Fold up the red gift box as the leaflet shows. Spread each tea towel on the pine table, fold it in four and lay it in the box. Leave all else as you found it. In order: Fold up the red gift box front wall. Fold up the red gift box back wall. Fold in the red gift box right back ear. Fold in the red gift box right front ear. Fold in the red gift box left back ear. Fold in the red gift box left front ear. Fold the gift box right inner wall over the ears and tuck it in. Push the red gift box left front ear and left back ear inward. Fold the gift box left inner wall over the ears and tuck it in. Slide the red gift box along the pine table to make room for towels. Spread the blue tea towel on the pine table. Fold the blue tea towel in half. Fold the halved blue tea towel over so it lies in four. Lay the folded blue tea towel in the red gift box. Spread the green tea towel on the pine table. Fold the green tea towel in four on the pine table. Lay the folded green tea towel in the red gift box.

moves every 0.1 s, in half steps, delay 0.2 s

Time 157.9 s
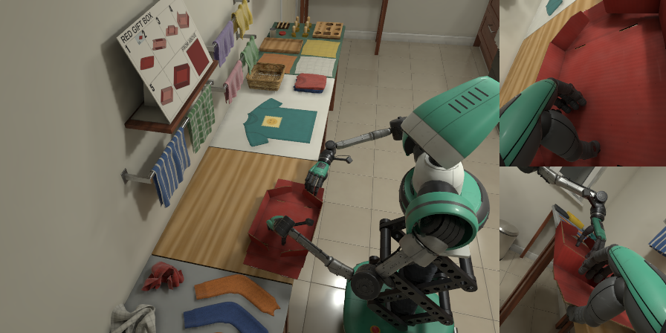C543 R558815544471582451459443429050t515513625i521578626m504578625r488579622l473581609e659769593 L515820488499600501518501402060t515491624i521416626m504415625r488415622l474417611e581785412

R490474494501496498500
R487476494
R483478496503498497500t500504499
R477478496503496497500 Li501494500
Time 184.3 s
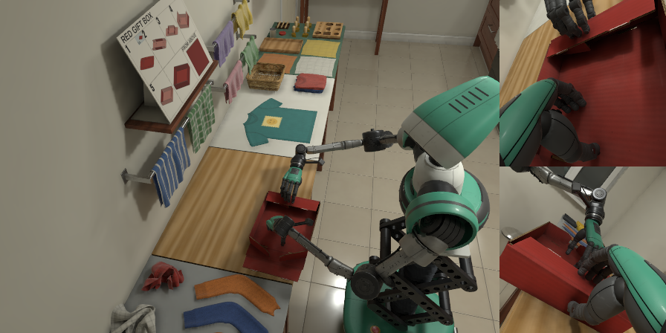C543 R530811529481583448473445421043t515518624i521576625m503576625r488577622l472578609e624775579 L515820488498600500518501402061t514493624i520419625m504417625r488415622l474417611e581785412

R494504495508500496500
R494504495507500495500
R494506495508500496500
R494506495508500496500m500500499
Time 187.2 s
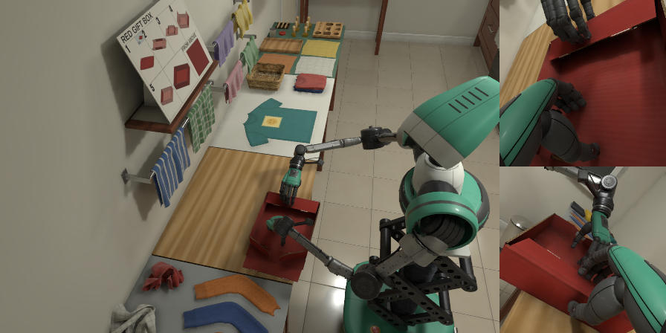C543 R530812527484588456471453417043t515518624i521576625m504576626r488577622l472578609e623772580 L515820488498600500518501402061t513494624i520419625m504417625r488415622l474417611e581785412

hold
Rm500497499
hold
Rt501503500
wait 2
R497504497504498498500
R495504496510498495500m499499500
R494506495516500493500
R494508495519500493500t501504500
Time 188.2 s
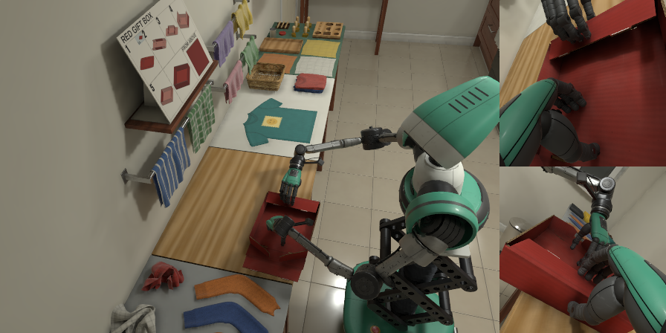C543 R530811527485589457471455416043t515517624i521576625m504575625r488577622l472578609e622772580 L515820488498600500518501402061t513494624i520419625m504417625r488415622l474417611e581785412

R494508495519500493500
R494510495521500491500
R494512495521500491500m500500501
R494512495521500491500m501501501
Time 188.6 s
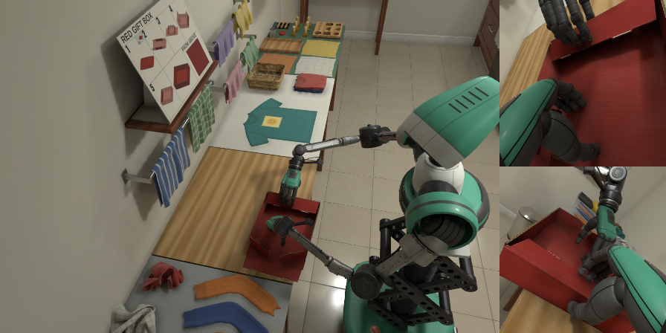C543 R529812527489595469469468410043t515518625i521576625m503575625r488577622l472578609e620769580 L515820488498600500518501402061t513494624i520419625m504417625r488415622l474417611e581785412

R495514493516500493500e484484500
R495512496512500495500
hold
Rt500504499
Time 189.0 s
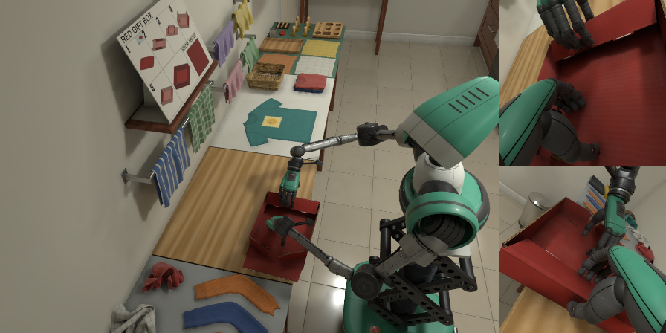C543 R529813526494598482468481407043t515517625i521576625m504575625r488577622l472578609e617765580 L515820488498600500518501402061t513494624i520419625m504417625r488415622l474417611e580785412

R497510500501500498500
Rm500501501
hold
hold
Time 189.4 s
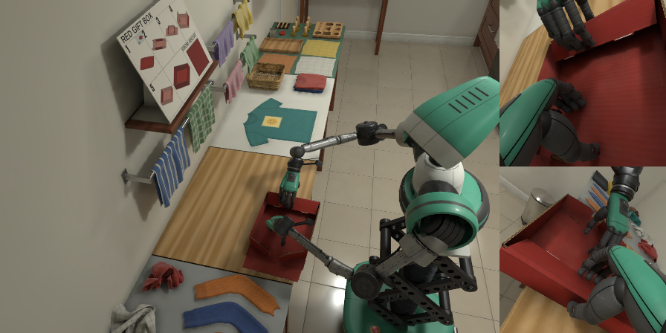C543 R529813526494598484468483407043t515518624i521576625m504576625r488577622l472578609e616765580 L515820488498600500518501402061t513494624i520419625m504417625r488415622l474417611e580785412

R497510500505500497500t500501500i500496500r500495500l500496500
R497514503510500495500t499500500i500495500
R499514504512500495500i500498500m500499500r500495500l500495500
R499514507512500495500t500508499i500497499m500497499
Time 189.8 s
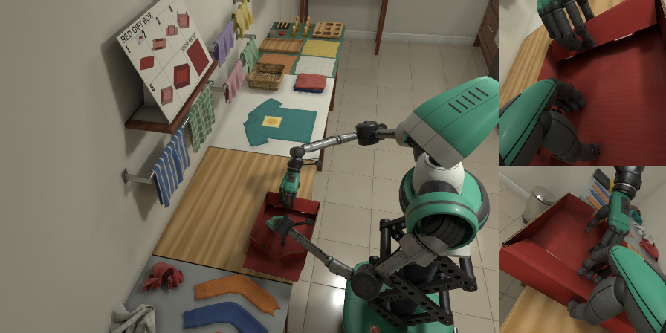C543 R529814526495599487468486406043t515517624i521574625m504577626r488573622l472575609e616765580 L515820488498600500518501402061t513493624i520419625m504417625r488415622l474417611e580785412

R498514509512500495500
R499514510512500495500
R499512510512500495500i500496500m500497499r500498500
R499512510511500493500t500504500i500495500m500496499
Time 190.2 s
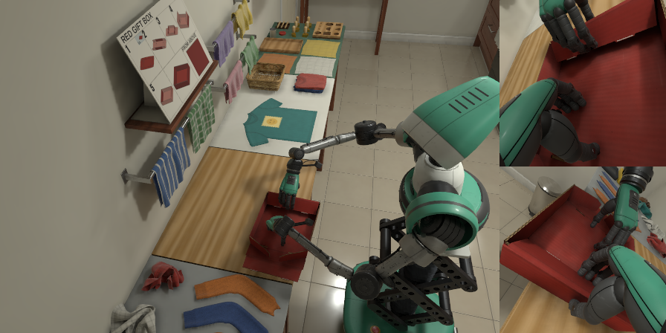C543 R530815527498600495468494405038t515522624i521574625m504576625r488572622l472572609e614763580 L515820488498600500518501402061t513493624i521418625m504417625r488415622l474417611e580785412

R499510510t500504500i500494500l500499500
R501508511t500501500i500495500r500498499
R500506513t500501500i500497500
R500506513
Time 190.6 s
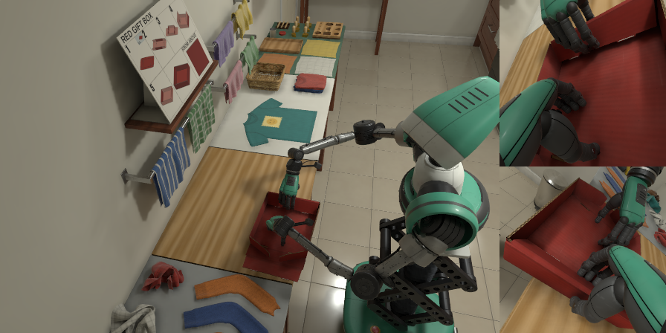C543 R530816528500600499468499405033t515526624i521574626m504574625r488571622l472572609e613763579 L515820488498600500518501402061t514493624i521418625m504417625r488415622l474417611e580785412

R500504513i500496499r500499500
Rr500499500
Rm500498500r500499500
Rr500499500
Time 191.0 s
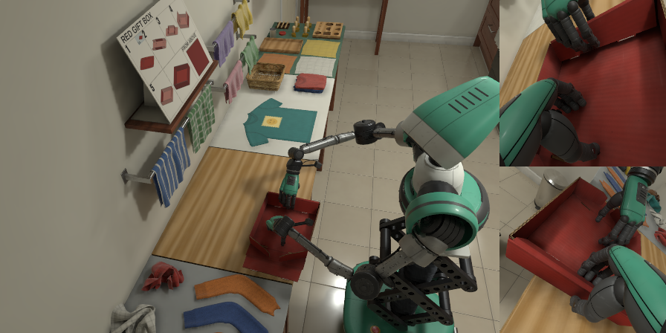C543 R530816529500600499468499405034t515526624i521574625m504575625r488572622l472572609e614763580 L515820488498600500518501402061t514493624i521418625m504417625r488415622l474417611e580785412

R496502502500500500500
hold
Rt500503499i500494499m500496499l501497500
Rt500503500
hold
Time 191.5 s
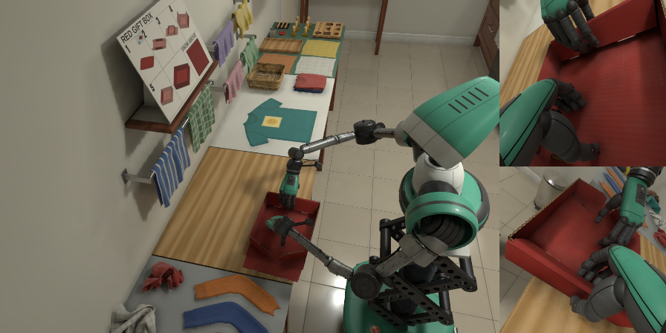C543 R530816528499600499468499405033t515526623i521574625m504574625r488571622l472571609e614763579 L515820488498600500518501402061t514493624i521418625m504417625r488415622l474417611e580785412

hold
Rr500499500
R499504507
hold
R499506507
R498506509
Rm500497500r500499500
R498506509501502498500
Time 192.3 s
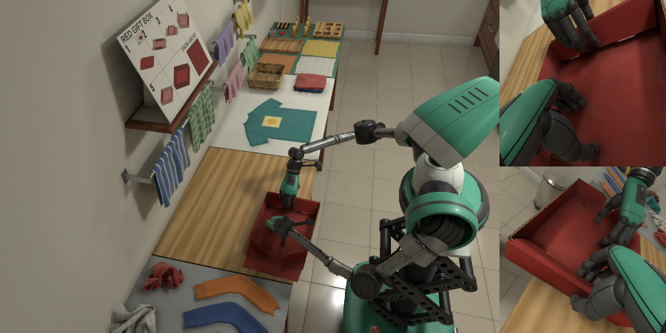C543 R530816528499600499468499405031t515528624i521573625m504574625r488571622l473569609e614763580 L515820488498600500518501402061t514493624i521418625m504417625r488415622l474417611e580785412

hold
R499506510
hold
hold
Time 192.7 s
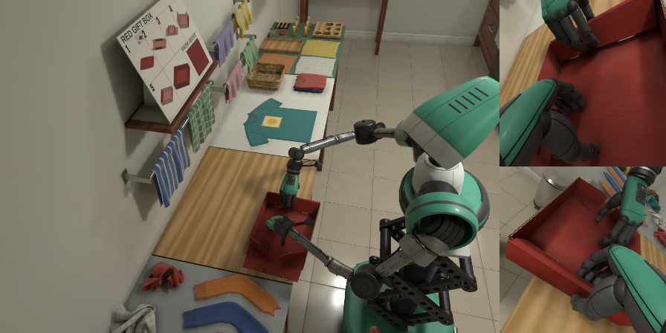C543 R530816528499600499468499405030t515528624i521573625m504573625r488571622l473569609e614763580 L515820488498600500518501402061t514493624i521418625m504417625r488415622l474417611e580785412

R498504509r500498499
R499504510
hold
Rr500499500
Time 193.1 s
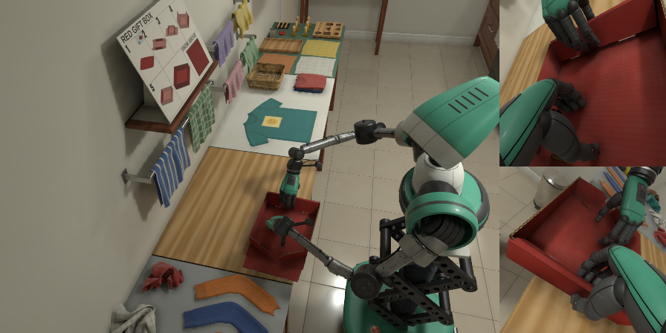C543 R530816529499600499468499405029t515529624i521573625m504574626r488570621l473569609e614763580 L515820488498600500518501402061t514493624i521418625m504417625r488415622l474417611e580785412

hold
R496502502500500500500
Rr500499500
Rt500502499i500494499m500496499l500498500
hold
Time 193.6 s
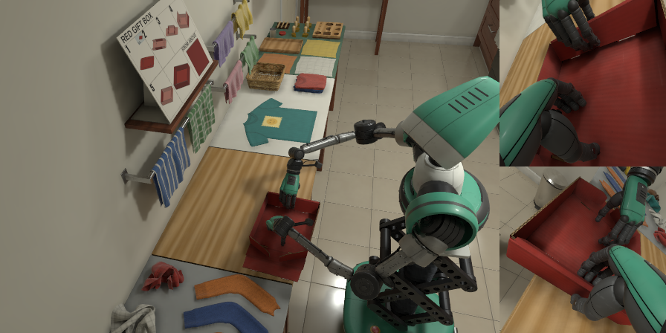C543 R530816528499600499468499405029t515529624i521572625m504573625r488570622l473569609e614763580 L515820488498600500518501402061t514493624i521418625m504417625r488415622l474417611e580785412

hold
Ri500492501m500490501r499491501l501488499
Rr500485496l502485496
Rm500492501r500483494l503485496
Rt500504500i500495500m500496500r501483493l503491496
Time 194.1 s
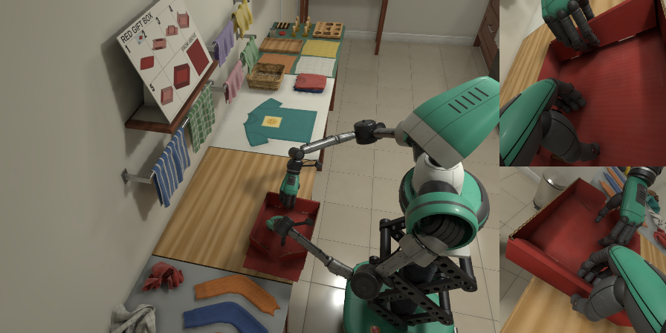C543 R530816528499600499468499405026t515529623i521570626m504570627r487567623l473561609e614763580 L515820488498600500518501402061t514493624i521418625m504417625r488415622l474417611e580785412

Rr502484492l505489494
Rt500503500i500496500m500496500r503485492l505488493
Rl505488493
hold
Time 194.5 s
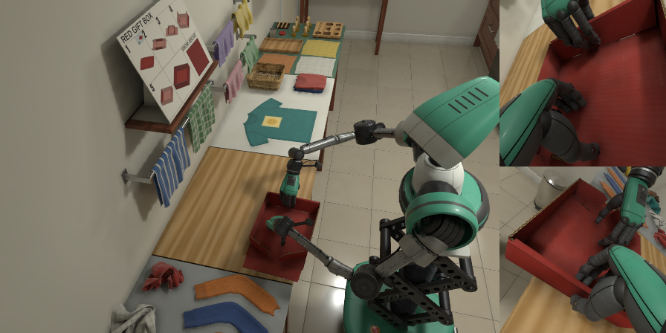C543 R530816528499600499469499405022t515528624i521564626m504565627r486556618l476550605e614763579 L515820488498600500518501402061t514493624i521418625m504416625r488415622l474417611e580785412

Rl500501500
Rr501494497l499503501
Rt499508499l498504502
Rt499506499l500504502
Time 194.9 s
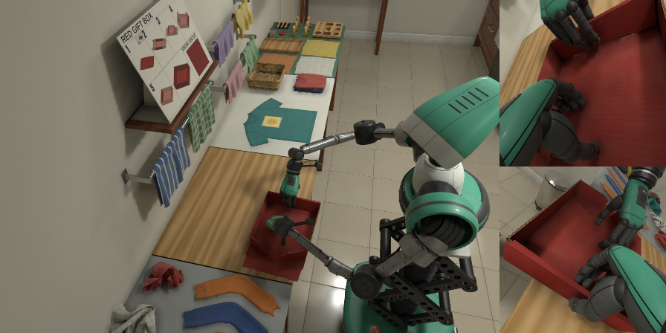C543 R530816527499600500470499405022t516525625i521561626m504561627r488552616l476547603e614763579 L515820488498600500518501402061t514492624i521417625m504415625r488415622l474417611e580785412

Ri500494499m500494498r501487494l502497497
Ri499485494m501483491r501487493l503495496
R497508510
Rt501507498i499485493m501484490
